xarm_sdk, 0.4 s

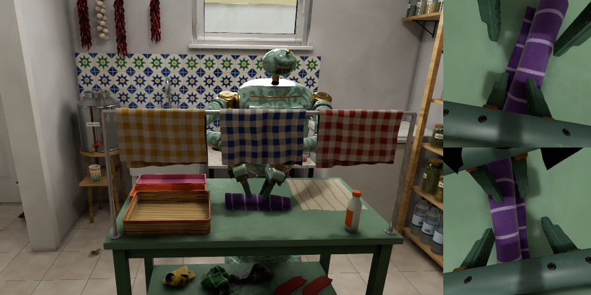R 555 -185 79, -1 36 -93, 100 0 -1, 74. L 555 -122 61, -1 -37 -93, -100 0 1, 29. Base. Camera 1637 -348 596, -95 5 -30, 5 100 2
right.set_servo_cartesian([555.2, -185.4, 78.7, -179.4, -21.3, 89.7])
right.set_gripper_position(575)
left.set_servo_cartesian([555.1, -121.9, 61.5, 179.6, -21.5, -89.8])
left.set_gripper_position(224)
base.move(0.0, 0.0, 0.0)

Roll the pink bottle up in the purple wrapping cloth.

right.set_servo_cartesian([561.7, -184.5, 79.4, -179.5, -21.3, 89.7])
right.set_gripper_position(622)
left.set_servo_cartesian([577.2, -121.9, 61.7, 179.9, -21.4, -89.9])
